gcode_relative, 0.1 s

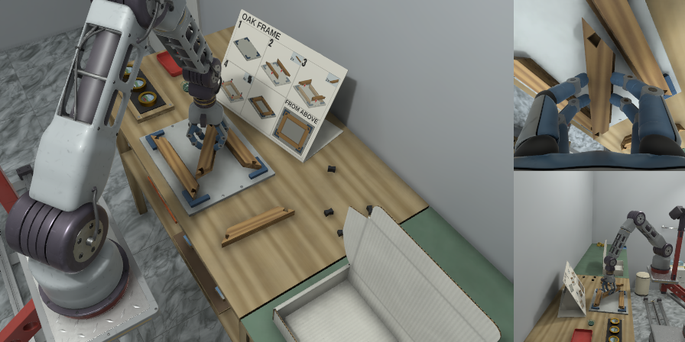R 660 312 897, -1 -1 -100, 80 -60 0, 28, tips 19 -21 146, 18 23 146, -18 22 146, -18 -22 146. Base. Camera 276 -562 1884, 34 55 -76, 85 -52 1

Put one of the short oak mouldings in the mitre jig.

G91 G1 X1.1 Y18.3 Z-0.2 A0.2 B-0.1 C-6.7 S13.4
